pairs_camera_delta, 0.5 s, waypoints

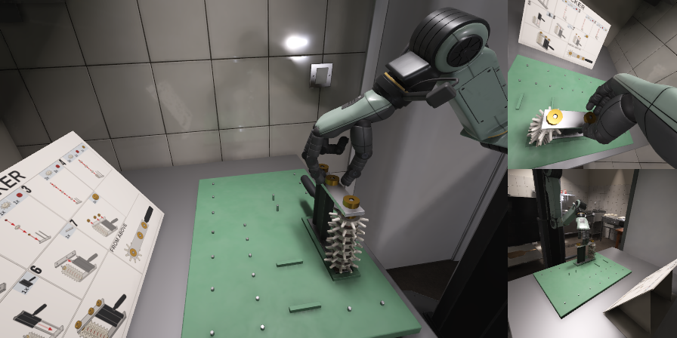R 157 13 469, 3 89 46, -93 -15 35, 29, tips 19 32 148, 30 80 150, 8 80 150, -13 49 79. Base. Camera 422, -4 -89 -46

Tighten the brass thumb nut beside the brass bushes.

position x=+0 y=-19 z=-27 rotation rx=-0.3 ry=-4.7 rz=-2.3 grip=+4 thumb thumb_x=+0 thumb_y=-2 thumb_z=+0 index index_x=+0 index_y=+2 index_z=+0 middle middle_x=+1 middle_y=+2 middle_z=+0 ring ring_x=+0 ring_y=+0 ring_z=-1 | base forward=+0 left=+0 turn_left=+0.0
